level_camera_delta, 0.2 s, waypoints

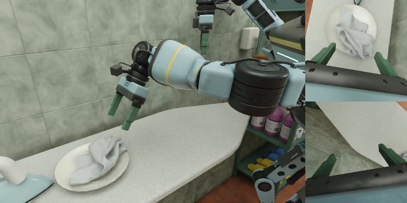R 196 116 782, 0 100 0, -19 0 -98, 110. L -113 280 523, -45 85 -28, -53 0 85, 100. Camera 1287, -1 40 92, 100 3 0

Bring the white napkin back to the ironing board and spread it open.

R500500500 L487509489501500498500
